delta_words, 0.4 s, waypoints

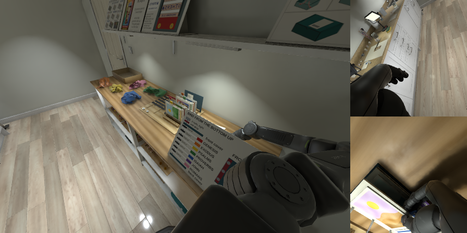R 269 568 510, -76 27 60, 18 96 -21, 0, tips 15 39 123, 23 54 126, 7 54 125, -10 43 56, -22 42 51. L -474 274 -137, 0 100 0, 96 0 -29, 96, tips 15 12 123, 21 -106 124, 4 -106 125, -13 -107 122, -28 -104 102. Base. Head -43 39. Camera 618, 0 62 78, 100 0 0

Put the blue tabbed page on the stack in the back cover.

R right 1 down 3 near 2 tipnear 8 tipright 8 open 4t500497500i500503500m500503500r500499500l501499500 L right 0 B500500500 E501500
